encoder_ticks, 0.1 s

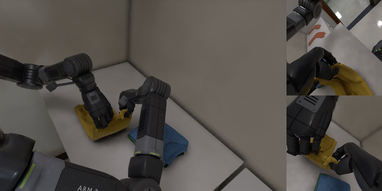R joints 43 34 -39 97 82 -80 -37, 440 -106 148, -7 8 -99, 18 98 7, 5, tips 16 40 123, 21 60 125, 4 60 125, -13 55 122, -28 57 110. L joints 43 10 -56 111 55 -88 -27, 327 -79 148, 14 4 -99, 17 98 6, 7, tips 16 -38 123, 21 -59 124, 4 -62 124, -13 -58 122, -28 -59 109. Torso joints 341. Base. Camera 86 -498 682, 58 51 -64, 70 -71 8
2539,2432,1601,3148,2976,1136,1626,5,16,40,123,21,60,125,4,60,125,-13,55,122,-28,57,110,2532,2164,1416,3312,2679,1049,1738,7,16,-38,123,21,-59,124,4,-62,124,-13,-58,122,-28,-59,109,341,0,0,2048

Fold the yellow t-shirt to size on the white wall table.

2559,2402,1582,3138,2952,1132,1650,0,16,46,121,21,54,123,4,58,124,-13,55,122,-27,57,110,2523,2199,1437,3332,2701,1056,1720,0,16,-43,122,21,-57,124,4,-61,124,-13,-57,122,-28,-59,109,341,0,0,2048
